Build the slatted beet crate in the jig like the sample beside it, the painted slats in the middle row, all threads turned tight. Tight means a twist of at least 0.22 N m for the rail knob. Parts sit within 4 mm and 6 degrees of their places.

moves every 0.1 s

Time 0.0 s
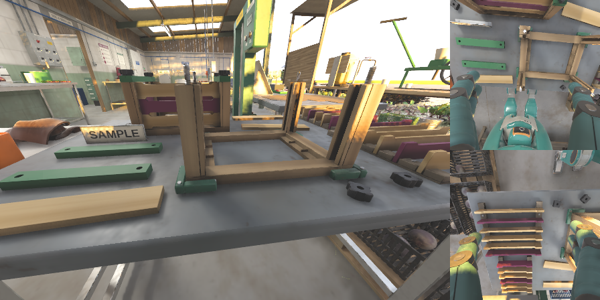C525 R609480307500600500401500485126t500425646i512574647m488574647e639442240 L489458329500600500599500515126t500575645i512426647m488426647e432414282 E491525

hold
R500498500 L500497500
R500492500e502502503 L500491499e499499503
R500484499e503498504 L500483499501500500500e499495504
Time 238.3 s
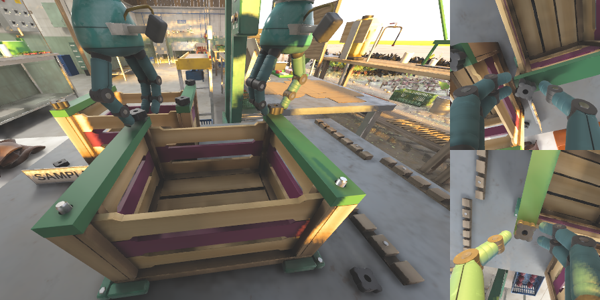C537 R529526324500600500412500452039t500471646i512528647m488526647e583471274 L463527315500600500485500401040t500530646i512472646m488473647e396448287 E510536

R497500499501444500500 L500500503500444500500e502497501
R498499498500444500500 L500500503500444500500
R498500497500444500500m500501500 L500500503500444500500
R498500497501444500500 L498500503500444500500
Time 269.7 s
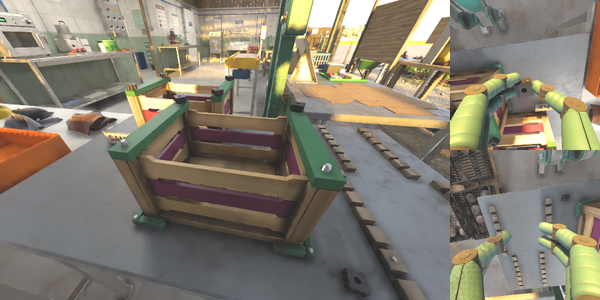C537 R592511258500600500404500529040t500471645i512528646m488528647e634443198 L430511289500600500407500537018t500518646i512485646m488482647e368439249 E510536

Li500499500
hold
Lt500496499i500501500m500504499
Lt500495498i500502499m500506498
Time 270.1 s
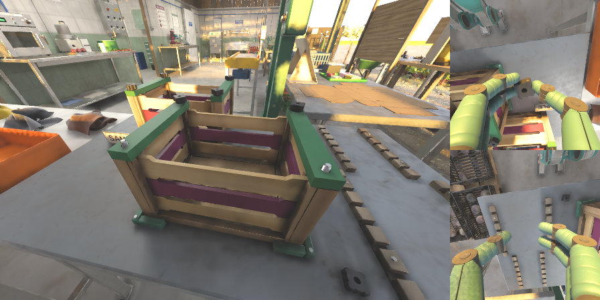C537 R592511258500600500404500529040t500471645i512528646m488528647e635443198 L430511289500600500407500537018t500518646i512485646m488482647e368439249 E510536

Lt500494498i500503499
R499502501500494500500
R496504502500484500500 Li500501500
R494507504500472500500 Lt500496499
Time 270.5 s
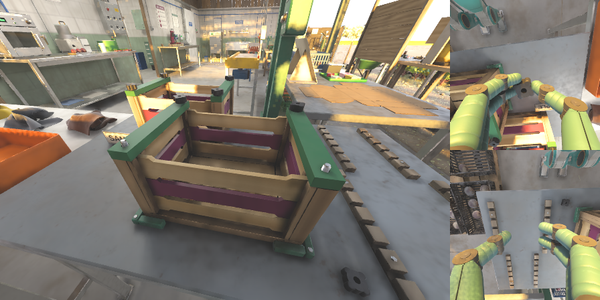C537 R591512259500600500401500512040t500471645i512528646m488528647e635444199 L430511289500600500407500537016t500517645i512487645m488482647e368439249 E510536

R491510506500461500500
R490512507501455500500 Lt500497499i500499500
R490513507501454500500 Lm500505498
R489513506501453500500
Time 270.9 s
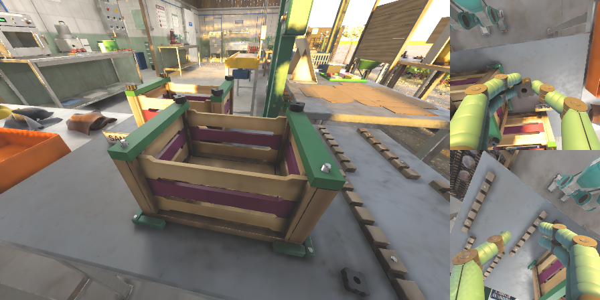C537 R587517261500600500415500448040t500471645i512528646m488528647e636449205 L430511289500600500407500537017t500518645i512486645m488482647e368439249 E510536

R489512505501453500500 Lt500497499
R489512505501453500500e499511515 Lt500496499m500506498
R490512505501452499500 Lt500495498i500501500m500507498
R490512504501452500500
